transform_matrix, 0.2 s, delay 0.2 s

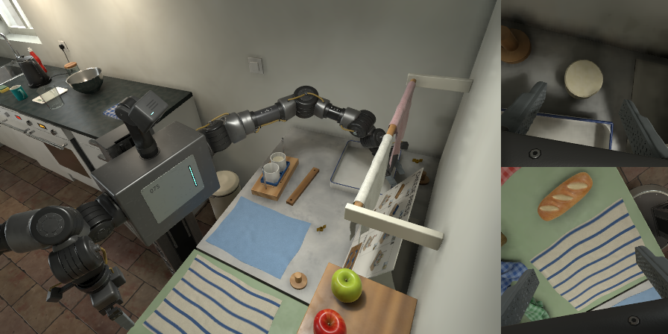R 359 -331 332, 0 0 -100, -98 19 0, 110. L 635 681 99, 56 11 -82, 20 -98 0, 83. Base. Camera 896 -282 1026, -58 48 -66, 72 68 -14
right matrix: -0.190 -0.982 0.000 0.359 -0.982 0.190 0.003 -0.331 -0.003 0.000 -1.000 0.332; gripper: 0.110
left matrix: 0.803 0.196 0.562 0.635 0.161 -0.981 0.112 0.681 0.573 0.001 -0.819 0.099; gripper: 0.083
base: 0.000 0.000 0.000

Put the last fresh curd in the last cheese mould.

right matrix: -0.190 -0.982 0.000 0.360 -0.982 0.190 0.003 -0.331 -0.003 0.001 -1.000 0.331
left matrix: 0.802 0.205 0.561 0.660 0.168 -0.979 0.117 0.687 0.573 0.001 -0.819 0.062
